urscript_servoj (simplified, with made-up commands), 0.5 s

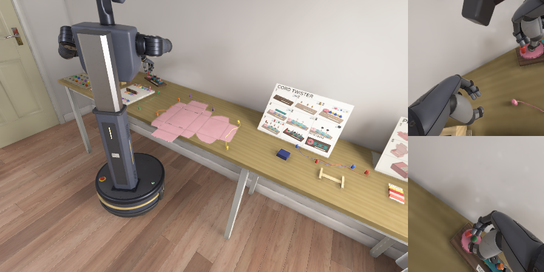R joints 79 5 -104 64 46 -75 102, 653 -21 73, 3 0 -100, 87 -49 3, 18, tips 15 29 124, 23 60 123, 6 64 125, -10 40 66, -22 39 60. L joints 55 40 -62 86 47 -59 29, 638 199 95, 0 0 -100, -97 26 0, 22, tips 15 -28 124, 24 -65 125, 7 -65 125, -10 -40 66, -22 -39 60. Torso joints 731. Base. Camera -1143 -526 723, 81 -2 -59, 3 -100 8
right: servoj([1.3716, 0.0799, -1.8140, 1.1156, 0.8052, -1.3168, 1.7865])
right: rq_move(208)
right: set_thumb([0.015, 0.029, 0.124])
right: set_index([0.023, 0.060, 0.123])
right: set_middle([0.006, 0.064, 0.125])
right: set_ring([-0.010, 0.040, 0.066])
right: set_little([-0.022, 0.039, 0.060])
left: servoj([0.9624, 0.6950, -1.0841, 1.5029, 0.8177, -1.0228, 0.5025])
left: rq_move(195)
left: set_thumb([0.015, -0.028, 0.124])
left: set_index([0.024, -0.065, 0.125])
left: set_middle([0.007, -0.065, 0.125])
left: set_ring([-0.010, -0.040, 0.066])
left: set_little([-0.022, -0.039, 0.060])
set_torso([0.731])
set_base([0.000, 0.000, 0.0000])

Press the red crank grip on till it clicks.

right: servoj([1.3338, 0.0584, -1.8219, 1.0538, 0.8143, -1.2837, 1.7607])
right: rq_move(190)
right: set_index([0.025, 0.073, 0.127])
right: set_ring([-0.010, 0.041, 0.065])
left: servoj([0.9684, 0.6834, -1.0853, 1.4782, 0.8267, -1.0199, 0.4886])
left: set_ring([-0.010, -0.040, 0.065])
left: set_little([-0.021, -0.039, 0.060])
set_torso([0.730])
set_base([0.000, 0.000, -0.0001])
